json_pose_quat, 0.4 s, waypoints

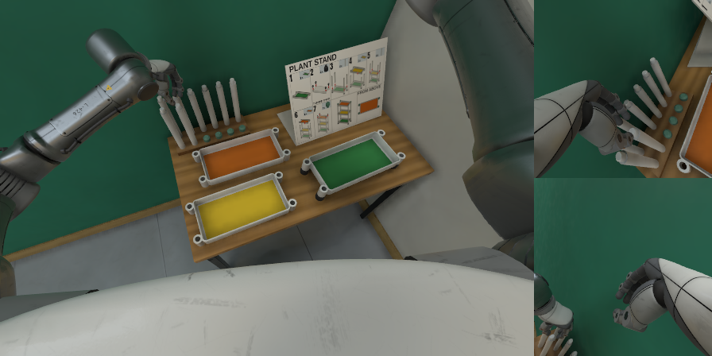R 738 106 614, 11 27 -96, 59 75 28, 17, tips 16 35 133, 25 68 134, 7 68 134, -11 44 70. L 703 226 253, 1 2 -100, -96 28 0, 22, tips 16 -32 133, 25 -71 135, 7 -70 135, -11 -44 71. Base. Head -6 61. Camera 122 -5 751, 47 -5 -88, -10 -100 0
{"right": {"position": [0.738, 0.106, 0.614], "rotation": [0.007, 0.317, 0.937, 0.149], "gripper": 0.017, "thumb": [0.016, 0.035, 0.133], "index": [0.025, 0.068, 0.134], "middle": [0.007, 0.068, 0.134], "ring": [-0.011, 0.044, 0.070]}, "left": {"position": [0.703, 0.226, 0.253], "rotation": [0.008, -0.600, 0.800, 0.005], "gripper": 0.022, "thumb": [0.016, -0.032, 0.133], "index": [0.025, -0.071, 0.135], "middle": [0.007, -0.070, 0.135], "ring": [-0.011, -0.044, 0.071]}, "base": [0.000, 0.000, 0.000], "head": [-0.099, 1.070]}

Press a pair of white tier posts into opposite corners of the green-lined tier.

{"right": {"position": [0.753, 0.109, 0.459], "rotation": [0.104, 0.162, 0.975, 0.109], "gripper": 0.026, "thumb": [0.015, 0.029, 0.134], "index": [0.025, 0.072, 0.136], "middle": [0.007, 0.071, 0.136], "ring": [-0.011, 0.044, 0.071]}, "left": {"position": [0.703, 0.227, 0.241], "rotation": [0.007, -0.599, 0.801, 0.005], "gripper": 0.026, "thumb": [0.015, -0.029, 0.134], "index": [0.026, -0.072, 0.135], "middle": [0.007, -0.072, 0.135], "ring": [-0.011, -0.044, 0.072]}}
